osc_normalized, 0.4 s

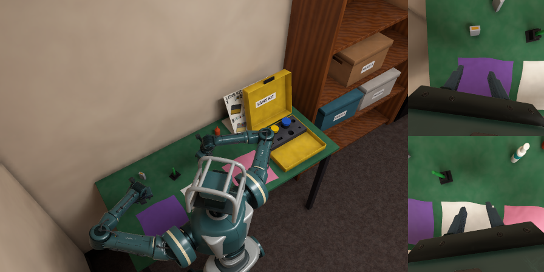R 455 -231 174, 29 5 -96, 14 -99 0, 44. L 462 173 163, 29 -8 -96, -29 -96 -1, 56. Base. Camera -521 402 1764, 53 -36 -77, -62 -78 -7

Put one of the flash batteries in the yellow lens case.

[0.000, 0.000, 0.000, 0.000, 0.000, 0.000, 0.20, 0.000, 0.000, 0.000, 0.000, 0.000, 0.000, -0.02, 0.057, 0.376, 0.173]
